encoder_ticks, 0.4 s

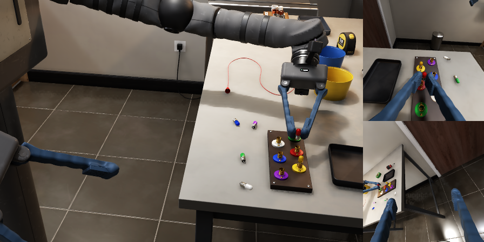R joints -23 58 42 142 96 -82 -115, 438 -369 171, 75 28 -60, 1 -91 -42, 124. L joints 70 17 -55 34 143 -97 121, 711 75 62, -1 -85 -53, -100 5 -5, 8. Camera 624 -707 547, -18 83 -53, 98 22 1
1784,2706,2527,3662,3137,1116,739,124,2847,2241,1424,2433,3672,942,3423,8

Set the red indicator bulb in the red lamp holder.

1784,2706,2527,3662,3137,1116,739,124,2834,2243,1441,2439,3657,960,3467,7
